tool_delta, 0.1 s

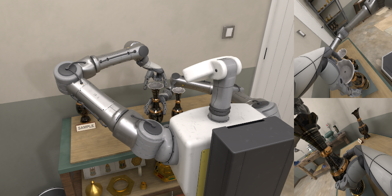R 33 671 1051, -7 37 -93, -100 0 7, 74, tips 11 5 134, 26 94 136, 7 98 135, -11 46 60. L 32 508 1045, -2 100 -1, -95 -2 -31, 64, tips 10 4 134, 17 -105 135, 7 -47 74, -11 -44 66. Base. Camera 1593, -1 48 88, 100 3 0

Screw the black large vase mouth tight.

R496500502500500500486t505525498i498487500m499488499r500499501 L500498500502500447501t500499500i500500500m500500506r500500505 B500500500
